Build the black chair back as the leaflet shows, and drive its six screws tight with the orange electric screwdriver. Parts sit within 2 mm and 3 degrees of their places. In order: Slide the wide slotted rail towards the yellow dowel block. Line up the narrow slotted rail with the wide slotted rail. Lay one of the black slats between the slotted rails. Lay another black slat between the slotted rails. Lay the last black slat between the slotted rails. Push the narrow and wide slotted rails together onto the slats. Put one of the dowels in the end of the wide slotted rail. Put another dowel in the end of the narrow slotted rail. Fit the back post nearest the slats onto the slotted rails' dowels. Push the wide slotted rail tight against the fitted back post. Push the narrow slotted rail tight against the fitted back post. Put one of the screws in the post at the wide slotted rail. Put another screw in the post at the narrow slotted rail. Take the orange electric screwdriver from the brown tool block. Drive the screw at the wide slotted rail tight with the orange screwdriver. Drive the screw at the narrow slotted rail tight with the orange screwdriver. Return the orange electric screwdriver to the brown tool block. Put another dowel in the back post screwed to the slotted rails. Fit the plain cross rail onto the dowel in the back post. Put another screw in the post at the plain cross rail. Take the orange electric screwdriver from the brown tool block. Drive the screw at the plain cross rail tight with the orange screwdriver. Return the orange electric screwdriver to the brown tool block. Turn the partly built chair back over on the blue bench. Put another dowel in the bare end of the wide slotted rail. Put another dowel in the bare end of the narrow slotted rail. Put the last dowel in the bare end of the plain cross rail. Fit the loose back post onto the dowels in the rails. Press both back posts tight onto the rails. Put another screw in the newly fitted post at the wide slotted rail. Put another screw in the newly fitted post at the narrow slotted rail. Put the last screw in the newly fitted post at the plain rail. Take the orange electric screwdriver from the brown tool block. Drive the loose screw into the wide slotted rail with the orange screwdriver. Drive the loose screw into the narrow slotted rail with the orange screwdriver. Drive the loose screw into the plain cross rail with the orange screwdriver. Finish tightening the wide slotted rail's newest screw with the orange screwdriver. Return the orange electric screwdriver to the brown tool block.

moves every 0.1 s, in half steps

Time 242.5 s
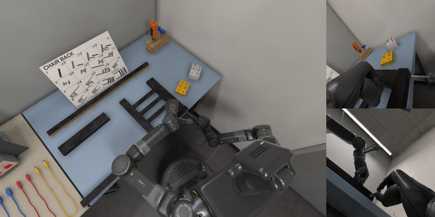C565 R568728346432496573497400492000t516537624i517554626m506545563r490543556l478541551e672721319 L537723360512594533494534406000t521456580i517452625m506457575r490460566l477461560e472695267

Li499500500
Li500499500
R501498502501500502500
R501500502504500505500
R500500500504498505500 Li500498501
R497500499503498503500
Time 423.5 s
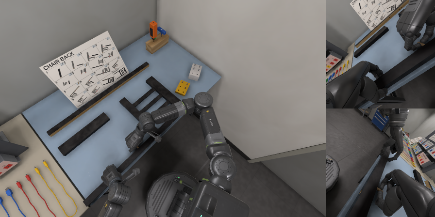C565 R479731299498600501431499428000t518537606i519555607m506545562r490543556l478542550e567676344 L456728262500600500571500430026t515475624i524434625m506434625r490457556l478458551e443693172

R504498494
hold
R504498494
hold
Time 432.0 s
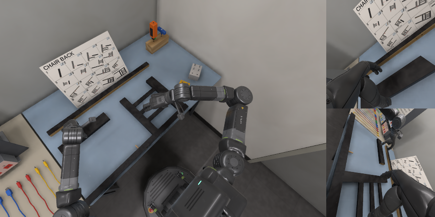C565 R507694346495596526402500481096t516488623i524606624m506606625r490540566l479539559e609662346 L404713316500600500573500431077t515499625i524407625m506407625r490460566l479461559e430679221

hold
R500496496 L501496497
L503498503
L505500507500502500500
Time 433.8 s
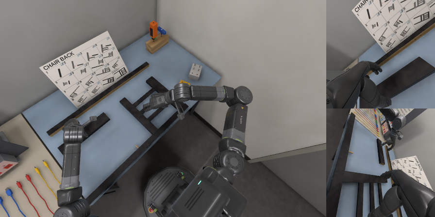C565 R507694346495597526402500481096t516488623i524606624m506606625r490540566l479539559e609662346 L404713317500600500572500431077t515499625i524407625m506407625r490460566l479461559e430679222

L499520498
L499544498
L499558498
L499554496
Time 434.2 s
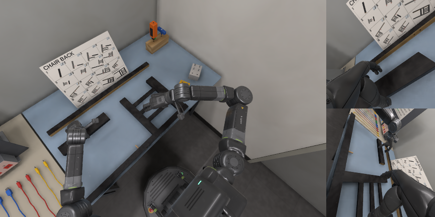C565 R507694346495597526402500481096t516488623i524606624m506606625r490540566l479539559e609662346 L404722318500600500572500431077t515499625i524407625m506407625r490460566l479461559e431683222

L500544496
L500530496
L501514497
hold
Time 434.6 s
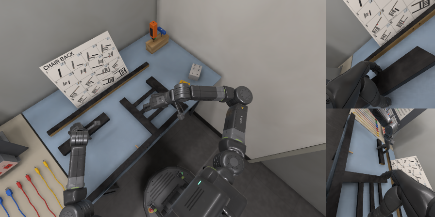C565 R507694346495596526402500481096t516488623i524606624m506606625r490540566l479539559e609662346 L404728317500600500572500431077t515499625i524407625m506407625r490460566l479461559e432686221

hold
Lt500498500i500504500m500503500
Lt500495500i500506500m500505500
Li500506500m500505500
Lt500496500i500506500m500505500
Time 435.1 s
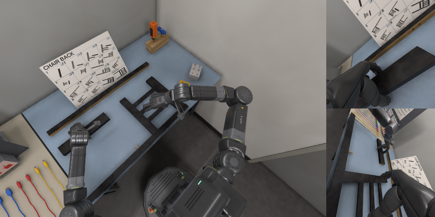C565 R507694346495596526402500481096t516488623i524606624m506606625r490540566l479539559e609662346 L404728317500600500572500431068t515495625i524413625m506412625r490460566l479461559e432686221

Lt500496500i500506500m500505500
Lt500496500i500506500m500505500
Lt500496500i500506500m500505500
Lt500496500i500501500m500505500
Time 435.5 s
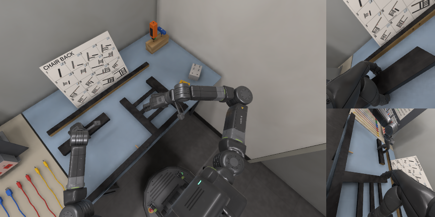C565 R507694346495597526402500481096t516488623i524606624m506606625r490540566l479539559e609662346 L404728317500600500572500431058t515492624i524419625m506418625r490460566l479461559e432686221

Lt500501500m500505500
Lt500501500m500502500
Lt500486499i499508500m500506499r500500499l500499499
Lt501471496i498514499m500512497r500500497l501499498
Lt503461491i498519497m499518495l501500497
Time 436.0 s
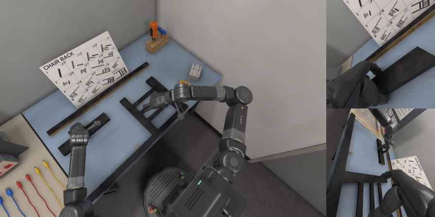C565 R507694346495596526402500481096t516488623i524606624m506606625r490540566l479539559e609662346 L404728317500600500572500431055t515490624i524420625m507420625r490460564l479461558e432686221

Lr500500497l501500497
L499498498t503461491i499521496m499520495r500500497
Lt503462491m500520494r500500497l500500498
Lr500500497l500500498
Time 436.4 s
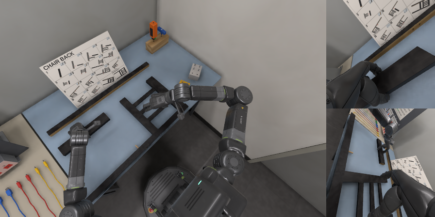C565 R507694346495596526402500481096t516488623i524606624m506606625r490540566l479539559e609662346 L404728317500600500572500431054t515489625i524421625m507421625r490460560l479461554e432686221

Ll500499498
Lr500499497l500499498
hold
L501492497
L501472497r500499499l500499499
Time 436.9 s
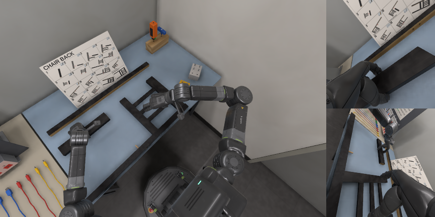C565 R507694346495597526402500481096t516488623i524606624m506606625r490540566l479539559e609662346 L404728317500600499572499431054t515489625i525421625m507421625r490459558l479460552e432686221

L499446498
L499422498e491460506
L501418497t503461490m499519495r499499499l500499499
L501430497
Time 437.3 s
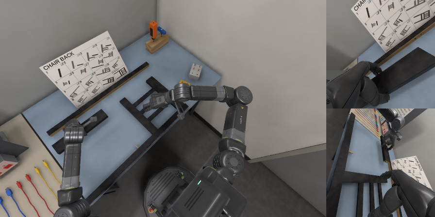C565 R507694346495596526402500481096t516488623i524606624m506606625r490540566l479539559e609662346 L404713317500600500572500431054t515489625i525421625m507421625r490458557l478458551e430680222

L501456497
L499478498
hold
hold
hold
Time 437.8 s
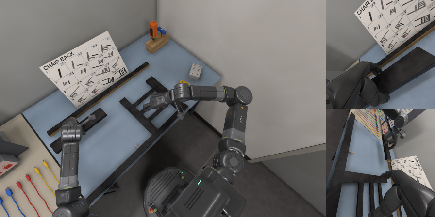C565 R507694346495597526402500481096t516488623i524606624m506606625r490540566l479539559e609662346 L404709317500600500572500431054t515489625i525421625m507420625r490458556l478458551e430677223

hold
B501499497
B505497485
B511493467
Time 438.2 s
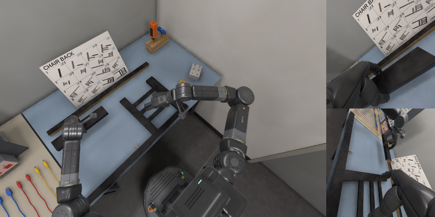C565 R510694348496596526401500484096t516488623i524606624m506606625r490540566l479539559e610662346 L406709322500600500570500429054t515489625i525421625m507420625r490458556l478458551e430677226

B516488451
B520485441
L505496502 B521485439
B519486445
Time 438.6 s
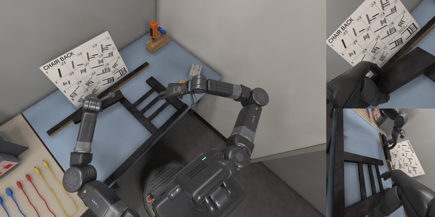C565 R529695363500597526400500499096t516488623i524606624m506606625r490540566l479539559e629662344 L422710353500600499558499419054t515489625i525421625m507420625r490458556l478458551e431677255

B514489457
B508494474
hold
hold
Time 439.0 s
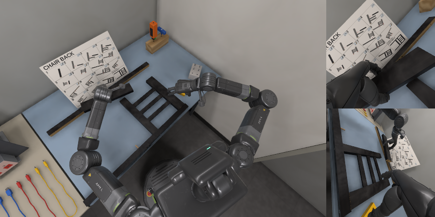C565 R541694369501597526400499508096t516488623i524606624m506606625r490540566l479539559e638662342 L434709368500600499551500414054t515489625i525421625m507420625r490458556l478458551e433677269

hold
hold
hold
hold
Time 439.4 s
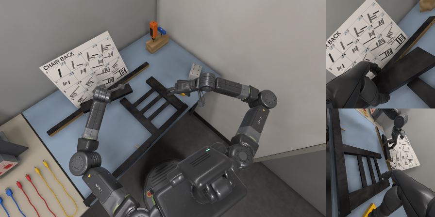C565 R540694368502597526400500507096t516488623i524606624m506606625r490540566l479539559e638662342 L433710368500600499552500414054t515489625i525421625m507420625r490458556l478458551e434677269

hold
hold
hold
hold
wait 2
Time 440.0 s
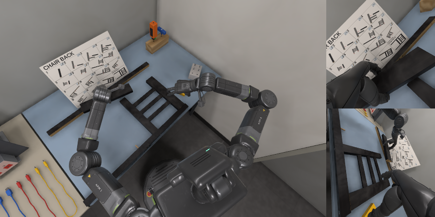C565 R540694368502597526400500507096t516488623i524606624m506606625r490540566l479539559e638662342 L433709368500600500552500414054t515489625i525421625m507420625r490458556l478458551e433677269

hold
hold
R488504475497492499500t499506502i500496501m500498500 L503496490500508500500
R473512448495484498500t499514502i500489501m500492500 L508498482500516500500
R460518426495478498500t500518501i500485501m500487500 L511500474500524500500
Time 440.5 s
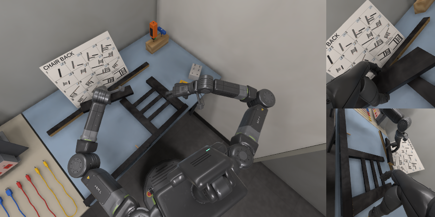C565 R536696362501597524400501500088t515497625i524598626m506601625r490540566l479539559e636662343 L434709365500600499545500411054t515489625i525421625m507420625r490458556l478458551e432678268

R452520412492474497500t500513500i500488500m500487500 L515502468500532500500
R449524404492470497500t500510500i500489500m500487501 L516502464500534500500
R449524404492470497500t500511500i500488500m500488500 L518500463502536499500
R449524404490470497500t500515500i500488500m500488500e438504527 L518500465501536497500
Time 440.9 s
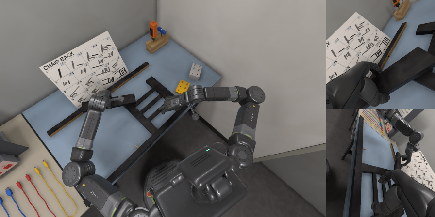C565 R525702342499598518402503479056t515512624i524582626m506585625r490540566l479539559e627664348 L438711358500600500521500402054t515489625i525421625m507420625r490458556l478458551e428680260

R450524406490470496500t500513500i500488500m500488500 L518502465499536498500t504461490i497521496r500499499
R450524406490470497500t500510500i500488500m500488500 L518502465500536500500
R449526404490470497500t500509500i500488500m500488500 L519502462500536500500
R450524406490472497500t500508500i500494500m500489500 L518500465500536500500
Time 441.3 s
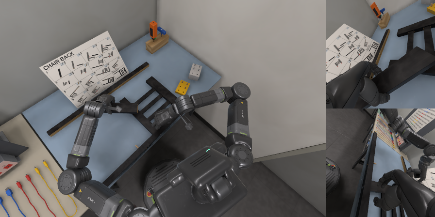C565 R514707323498599511409503458028t515525625i524567626m506570625r490540566l479539559e611666354 L441712351500600500495500400054t516489625i523421625m506421625r490457556l478458551e424682253

R450524406490470497500t500503500i500495500m500495500 L518500465500536500500
R450524406490470497500t500499500i500498500m500499500e402516509 L518500465499536498500
R450524406492470497500t500504499i499495499m500498499r500501499l500501499e399516501 L520500464499536498500e492502480
R450524408492472497500t500502500i500499500m500498500l500501500e399520495 L518502465500536500500e493500481
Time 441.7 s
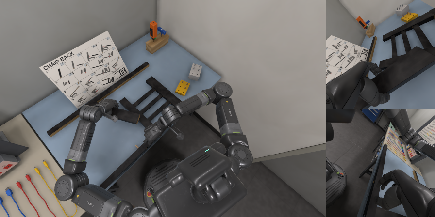C565 R504712305499600505419502441023t515527624i524564625m506566625r490540566l479539559e590670356 L445713345500600500472500404054t516489625i523421625m506421625r490457556l478458551e422684248

R454522411490472497500t500504499i500498499m500498499r500500499e405524488 L519500467500536500500
R464518430493478498500t501506498i500498499m500497499r500500497l500500498 L521504466500536500500
R475510454496486500500t500499500i500501500m501500500r500500501l500500501 L521502466500534500500
R491504478498494501500t500498501r500500501 L521502466500534500500
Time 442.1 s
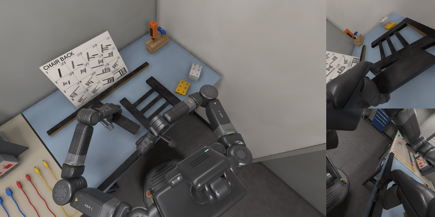C565 R495716290501600500430501429016t515532623i524563625m506564625r490540565l479539559e574674354 L449714337500600501445501416054t516489625i523421625m506421625r490457556l478458551e421685244

R501500491m500501501l500500501 L521508466500534500500
L516522474498528501500t502461490i499521496
L512536482498520501500
L507540491499510498500
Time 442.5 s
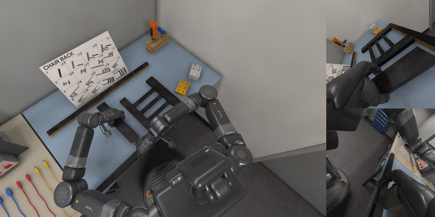C565 R495717289500600500430500428019t515530624i524564625m506564625r490540566l478539559e573674353 L451720332500600500431500428054t516489625i524421625m507421625r490457556l478458551e421687242

L503532497
R502498499 L502516499500500500500
hold
hold
hold
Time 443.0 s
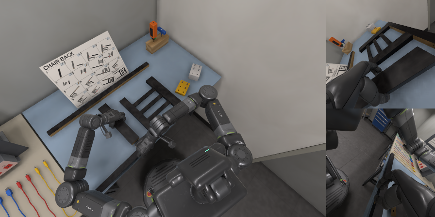C565 R495717289500600500430500428019t515530624i524564625m506564625r490540566l478539559e573674353 L451723332500600500430500428054t516489625i524421625m507421625r490457556l478458551e422690241

hold
hold
R504500500 L504496500
hold
L504496500
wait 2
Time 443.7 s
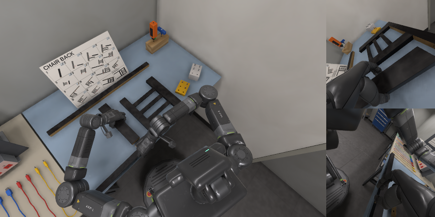C565 R495717290500600500430500428019t515530624i524564625m506564625r490540566l478539559e573674353 L452724332500600500430500428054t516489625i524421625m507421625r490457556l478458551e422690242

R503518501 L505504496
R503538501 L507512495498500501500
R503546501 L508516493
R502540499 L509512494499502498500
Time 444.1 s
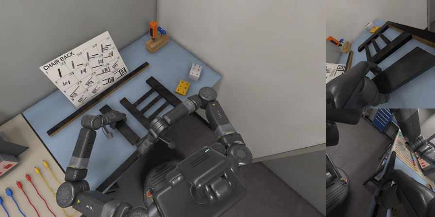C565 R495723290500600500430500428019t515530624i524564625m506564625r490540566l478539559e574678353 L452726331500600499430500428054t516489625i524421625m507421625r490457556l478458551e422691241

R500530500 L507506495
R499518503 L504500499500500500500t501461490
L502496499
hold
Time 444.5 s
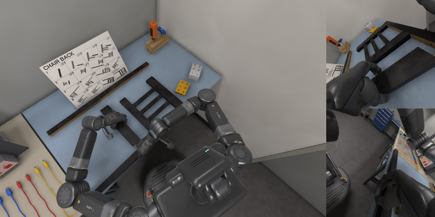C565 R495728290500600500430500428019t515530624i524564625m506564625r490540566l478539559e574681352 L453728331501600499430500429054t514489625i524421625m507420625r490457556l478458551e422692241

hold
R502498499 L502496499500498500500
L502496499499496498500
hold
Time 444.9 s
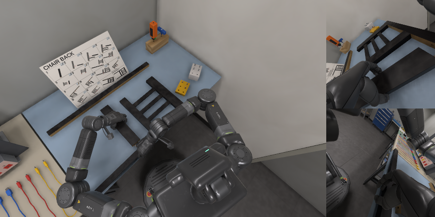C565 R495728290500600500430500428019t515530624i524564625m506564625r490540566l478539559e574681352 L453727331501600499431500428054t514489624i524421625m507420625r490457556l478458551e422692241

Lt504461491
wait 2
L504498499
L504498499501498502500
L504498499
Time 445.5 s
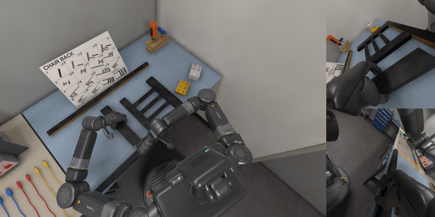C565 R495728290500600500430500428019t515530624i524564625m506564625r490540566l478539559e574681352 L453728331502600499431500427054t514489625i524421625m507420625r490457556l478458551e422692240

Lt505461490
hold
hold
L502496499499502498500
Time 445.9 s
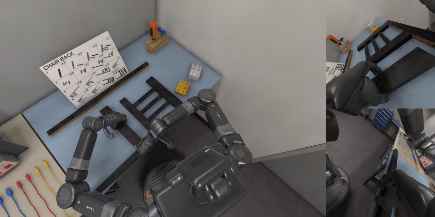C565 R495728290500600500430500428019t515530624i524564625m506564625r490540566l478539559e574681352 L453728331501600499432500427054t516489625i524421625m507421625r490457556l478458551e422692240

L502494499
hold
hold
L502496499
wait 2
L504500499498502501500
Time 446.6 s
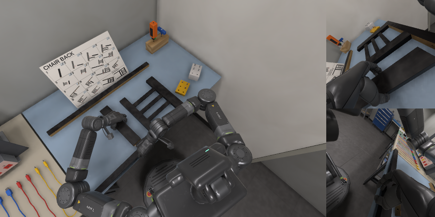C565 R495728290500600500430500428019t515530624i524564625m506564625r490540566l478539559e574681352 L453728331502600499431501427054t516489625i524421625m507421625r490457556l478458551e422692240

L505504496
L509502494500502500500
L512500491
L513500489
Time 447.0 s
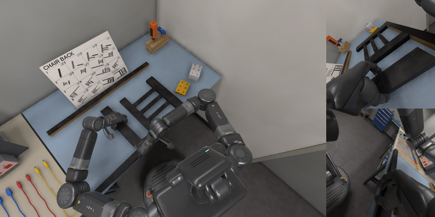C565 R495728290500600500430500428019t515530624i524564625m506564625r490540566l478539559e574681352 L454728330502600498430500428054t516489625i524421625m507421625r490457556l478458551e422692240

L511500489
L511500489
L513502489t503470495i499516498m499514497
L512502491t501490499i500505499m500505499
